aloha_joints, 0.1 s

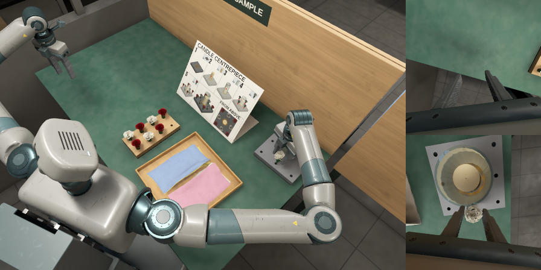R joints 92 73 -85 101 -88 97 -112, 537 -511 97, 0 0 -100, -64 -76 0, 46. L joints 109 72 -82 107 -76 112 -142, 487 472 239, 0 0 -100, 0 -100 0, 61. Torso joints 590. Base. Camera -76 -408 1078, 50 20 -84, 39 -92 1
[1.895, 1.256, -1.436, 1.868, -1.333, 1.961, -2.475, 0.48, 1.613, 1.275, -1.489, 1.766, -1.539, 1.688, -1.948, 0.36, 0.590, 0.000, 0.000, 0.000]

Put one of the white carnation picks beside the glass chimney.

[1.895, 1.257, -1.436, 1.868, -1.333, 1.960, -2.475, 0.48, 1.599, 1.277, -1.493, 1.771, -1.545, 1.672, -1.946, 0.34, 0.590, 0.000, 0.000, 0.000]
